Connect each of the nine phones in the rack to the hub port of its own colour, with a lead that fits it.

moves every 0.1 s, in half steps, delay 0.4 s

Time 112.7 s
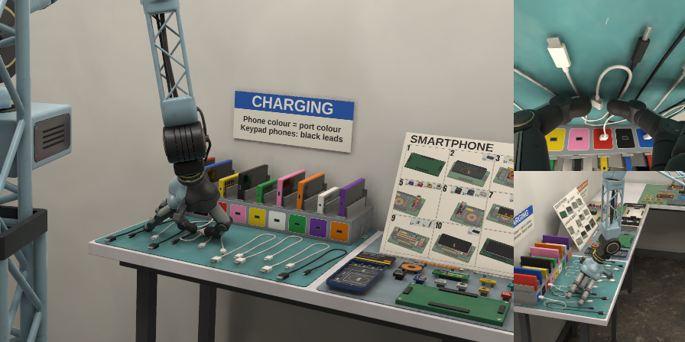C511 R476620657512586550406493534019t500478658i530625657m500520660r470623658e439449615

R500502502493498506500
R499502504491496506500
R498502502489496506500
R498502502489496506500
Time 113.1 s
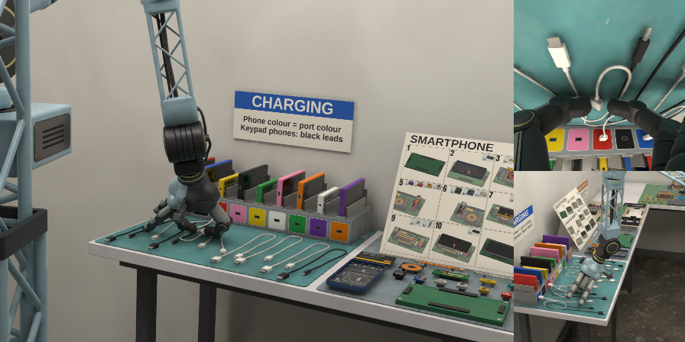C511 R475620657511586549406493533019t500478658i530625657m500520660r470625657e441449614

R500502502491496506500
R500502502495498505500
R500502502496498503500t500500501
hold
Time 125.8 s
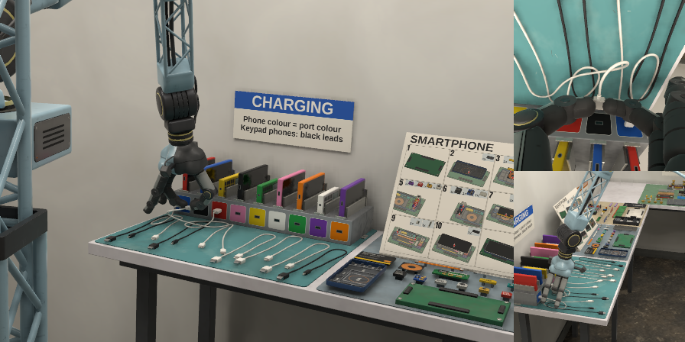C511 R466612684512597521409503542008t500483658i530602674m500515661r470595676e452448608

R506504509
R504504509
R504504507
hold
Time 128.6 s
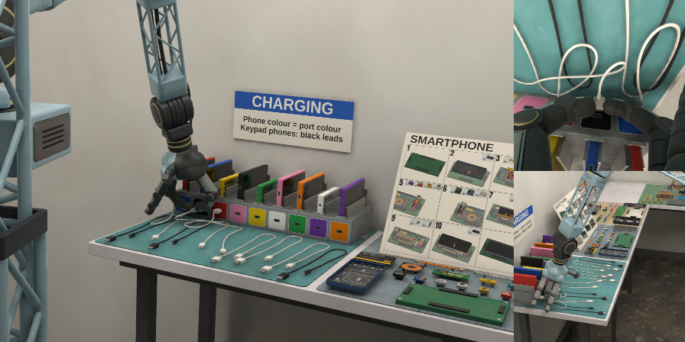C511 R468615691520594526410508542008t500483658i530616665m500515661r470626655e438451616

R503494504502500502500
R503494504
R503496504
R502496502
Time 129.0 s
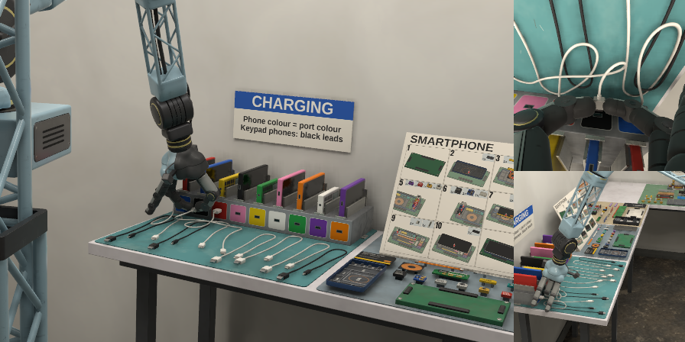C511 R469614691521594526410508542008t500483658i530616665m500515661r470626655e438451616

hold
R500498500
hold
hold
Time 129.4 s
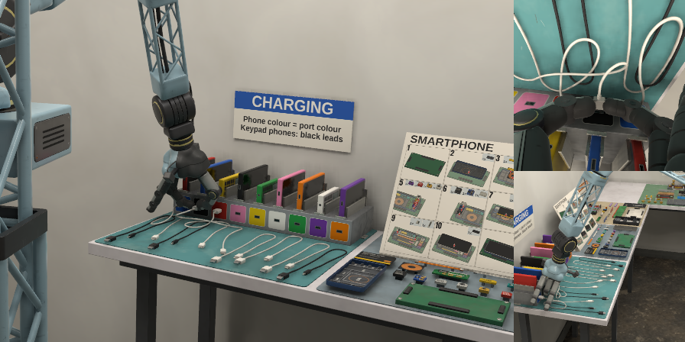C511 R469614692520594527410507543008t500483658i530616665m500515661r470626655e440450615

R500500502
hold
R501502504
R501502504
R501502504
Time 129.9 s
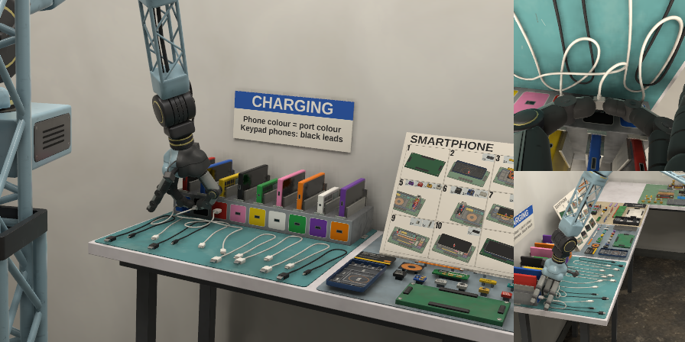C511 R469613692520594527410507542008t500483658i530616665m500515661r470626655e440450615

hold
R502500502
R502500502
R502500502
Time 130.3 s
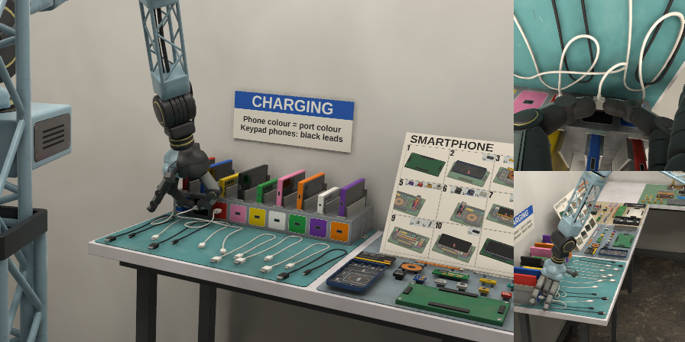C511 R470614693520594527410507542008t500483658i530616665m500514661r470626655e440451615

R503500504
hold
hold
R500500502500500498500
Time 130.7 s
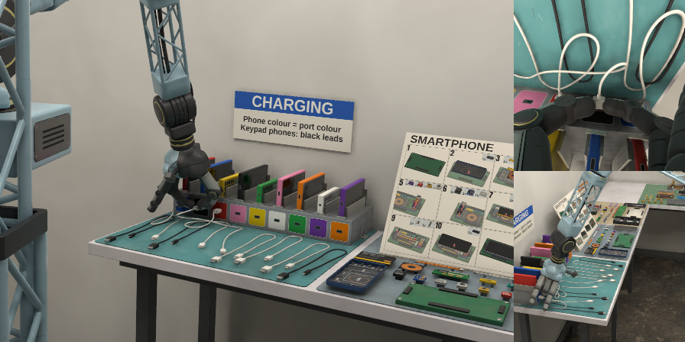C511 R470614693520594527410507542008t500483658i530616665m500514661r470626655e441451615

hold
R500500502502500498500
R501500504501500496500
hold
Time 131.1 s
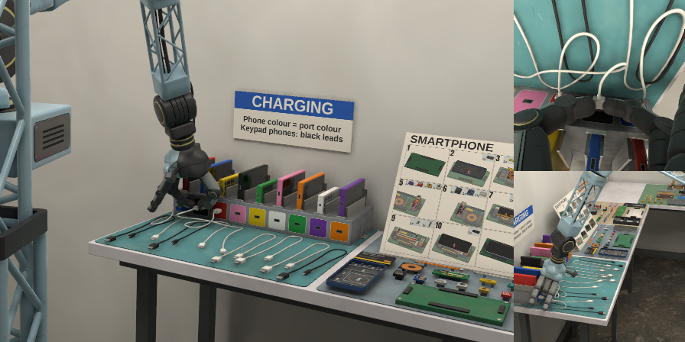C511 R470614693520594527410507542008t500483658i530616665m500514661r470626655e441451615

hold
R503500504
hold
hold
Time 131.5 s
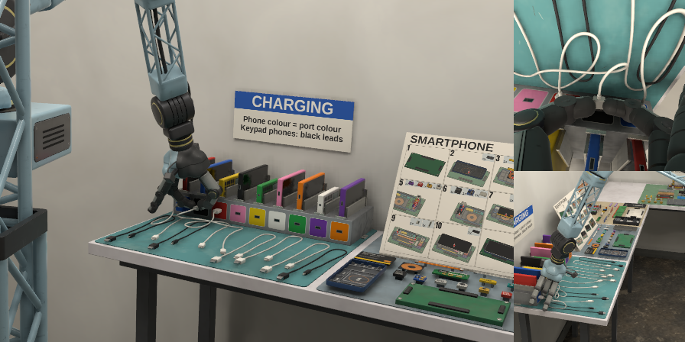C511 R470614693522594527410509542008t500483658i530616665m500514661r470626655e437451617

hold
R501500504498500500500
R501498506
R501498506496500503500
hold
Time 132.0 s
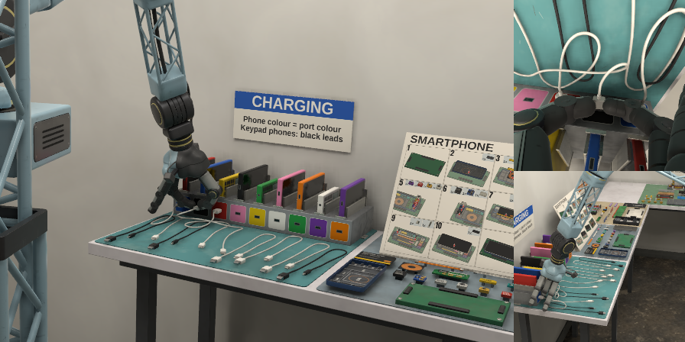C511 R470614693522594527410509542008t500483658i530616665m500514661r470626655e436451617

hold
R503500504500502500500
R503500504502502500500
hold
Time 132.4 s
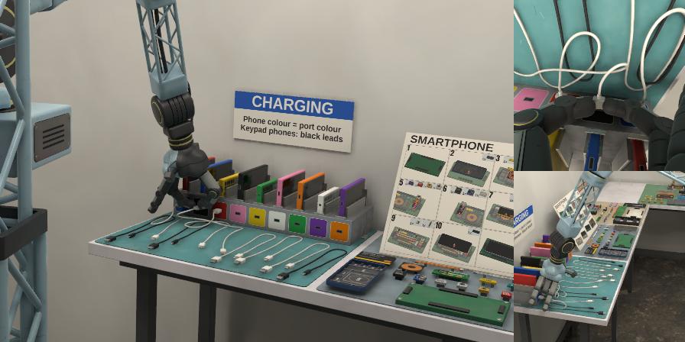C511 R470614693521594525410509542008t500483658i530616665m500514661r470626655e441452616

R503500505504500499500
hold
R501500506502500498500
hold
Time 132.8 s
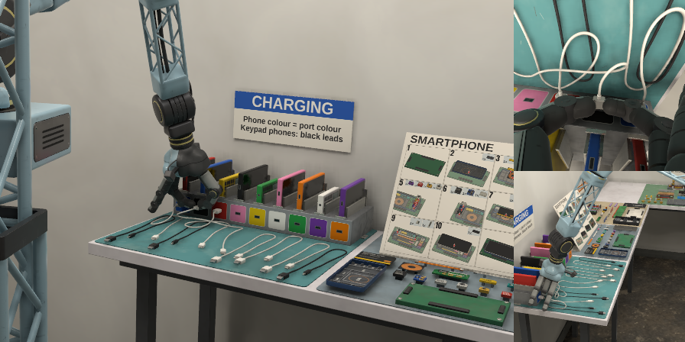C511 R470614693521594525410509543008t500483658i530616665m500514661r470626655e440451616

hold
Rt500515490i500505496m500474482
Rt500505497i500502499m500490495
Rt500499500i500499501m500499500
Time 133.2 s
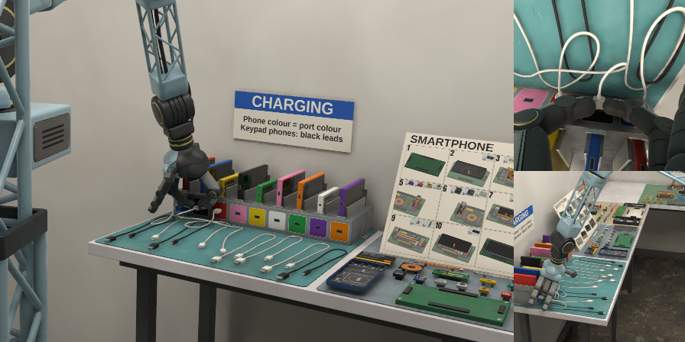C511 R470614693522594527410509543008t500483658i530616665m500514661r470626655e437451617

Rm500501500
Rt500499500
Rt500498500m500502500
R500500498t500497500i500503497m500503500r500500501
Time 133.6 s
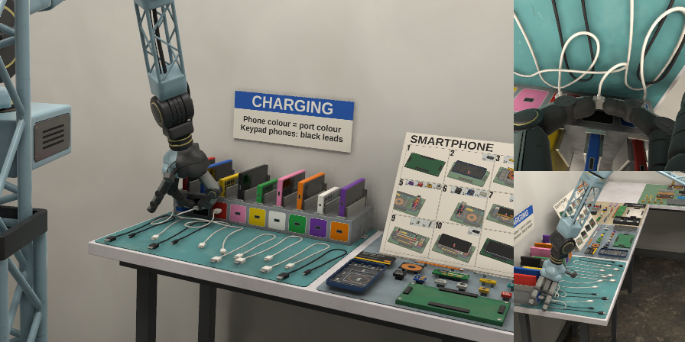C511 R470614693523594527410509543008t500483658i530618663m500514661r470626655e437451617

Rt500498500i500505496m500503499
Rr500499501
Rm500502500
Rm500502500
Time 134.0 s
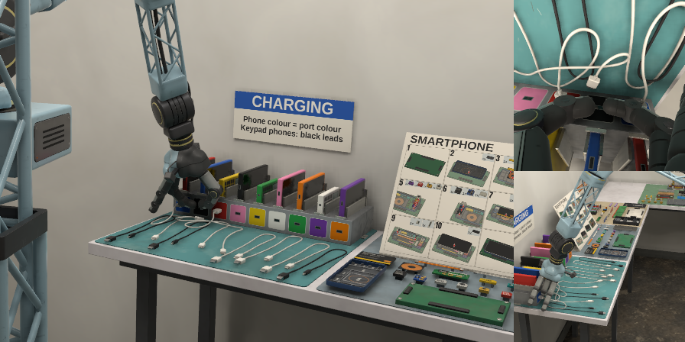C511 R470614694523594527410509543011t500482658i530616665m500515661r470626655e437451617

hold
Rm500502501
Rm500502501
R498500498
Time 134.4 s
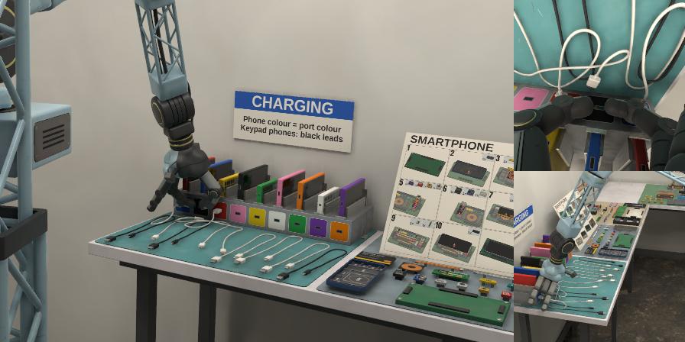C511 R470614694522594527410509543014t500480658i530621660m500517660r470625656e437451617

R497500495m500502501
R494502491502500500500
R494506489508500500500
R494508489515500501500m500499500
R494506491518500500500i500501499r500500501
R496504493518500500500i500503498m500498499
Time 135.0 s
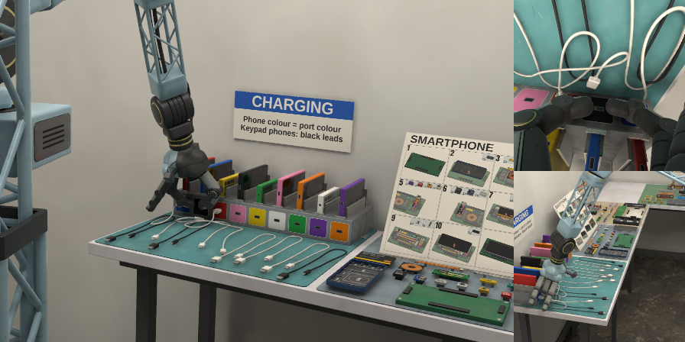C511 R470614693522594527410509543016t500480658i530621660m500519661r470625656e435451617

R497504495520498500500t500501500i500503497e406528530
R498506492523498501500i500503497r500499501
R499508494525500501500
R497510495525500501500
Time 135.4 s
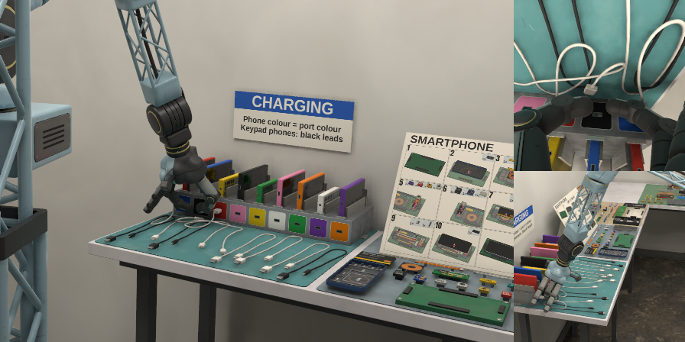C511 R468615691521590539410502544015t500480658i530621660m500518661r470626656e417452623

R497510496522500499500i500501499
R499508496518500498500
R498506498512500499500
R498504498
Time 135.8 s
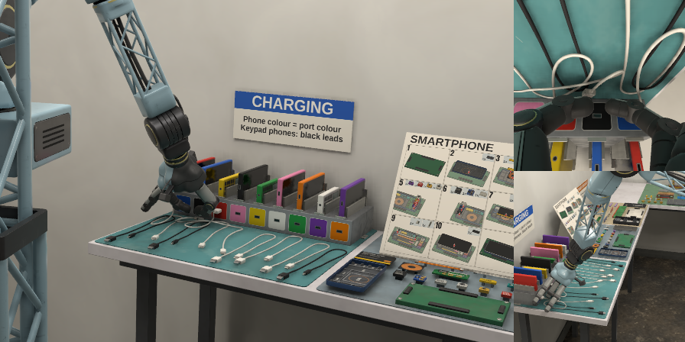C511 R468616691520582554410493543014t500481658i530624657m500517660r470625657e404459628

hold
hold
hold
hold
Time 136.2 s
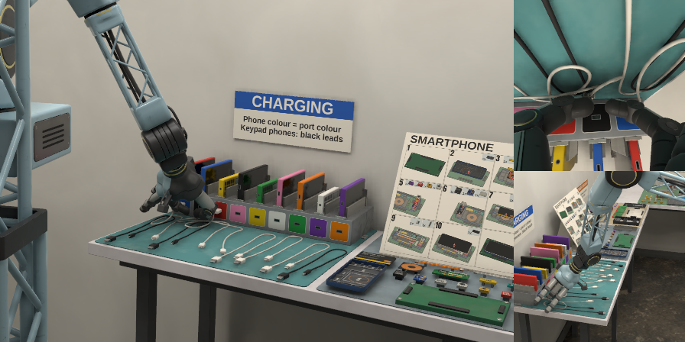C511 R468617690520576561410490542013t500481658i530625657m500517660r470625657e400464630

hold
R500496498498500500500t500497500m500502500
R499492496492502502500
R499488494487504505500t500498500m500502500
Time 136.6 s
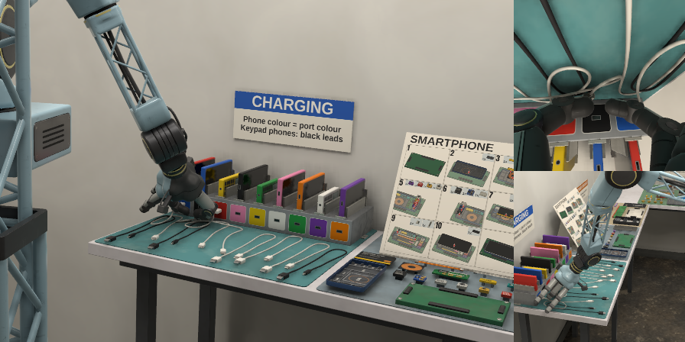C511 R468617690520576561410490542013t500481658i530625657m500517660r470625657e400464630

R498484492481504506500
R500482492478506505500
R503480493477506505500
R503480493477506507500
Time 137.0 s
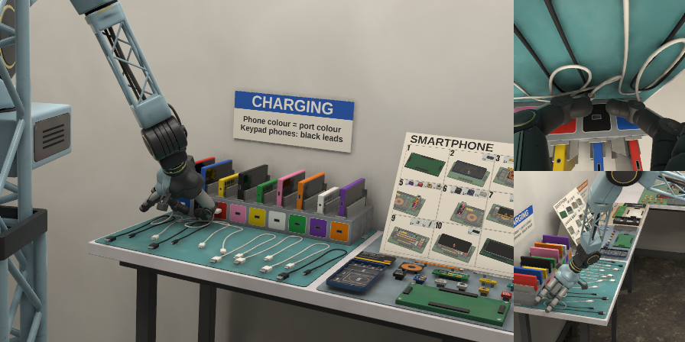C511 R467616689520580557411491544017t500478658i530625657m500519660r470625657e402460629

R507478492481506506500
R507480494488504502500
R505484495
R502492498498500502500
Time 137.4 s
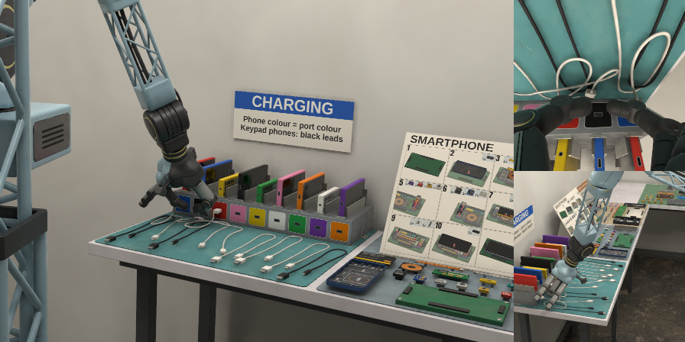C511 R467613687519589542413495549018t500478658i530625657m500519660r470625657e415449622

R502498498
hold
hold
hold
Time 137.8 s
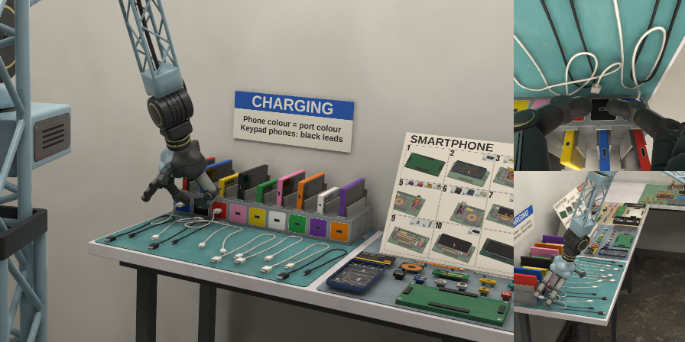C511 R468610686518591537414496551018t500478658i530625657m500519660r470625657e425445617

hold
hold
R500502498
hold
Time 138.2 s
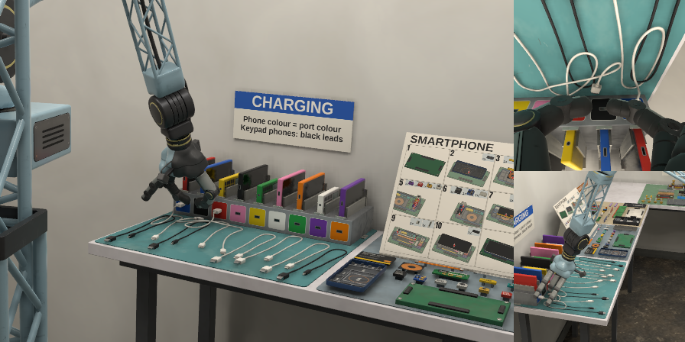C511 R468610686518591537414496551018t500478658i530625657m500519660r470625657e426444617

hold
hold
R502502502502502498500t500501500m500499500e474508512
R503508504504502497500e447516521
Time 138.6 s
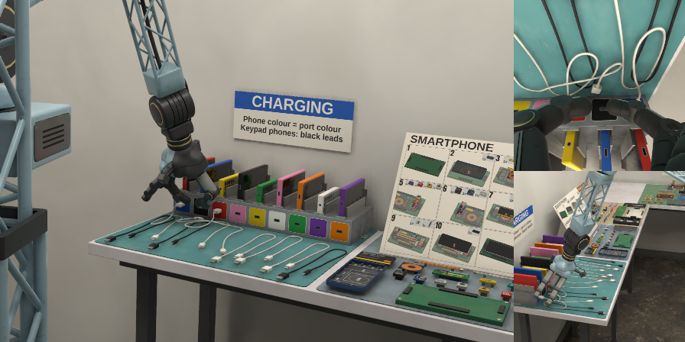C511 R468610686518591537414496551018t500478658i530625657m500519660r470625657e426445617

R499514504507504496500e417530534
R501512506513506493500e392540539
R504510507518506490500e380552540
R504508507520506488500
R503510505518508488500
